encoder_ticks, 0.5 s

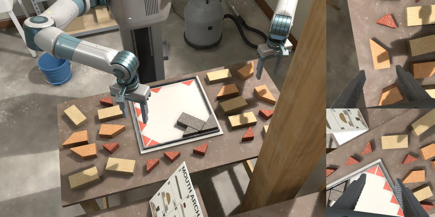R joints 108 26 -104 81 -74 87 -92, 689 -148 1054, 1 0 -100, -57 -82 0, 68. L joints 116 66 -123 106 -82 79 -143, 546 456 955, -1 0 -100, 3 -100 0, 72. Torso joints 691. Base. Camera 1407 -165 1980, -61 10 -78, 24 97 -6
3275,2342,870,2965,1210,3037,996,68,3370,2801,647,3249,1111,2950,422,72,691,0,0,2048

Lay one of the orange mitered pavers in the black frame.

3236,2515,798,3066,1149,2956,1290,68,3270,2781,666,3217,1067,2881,430,72,691,0,0,2048
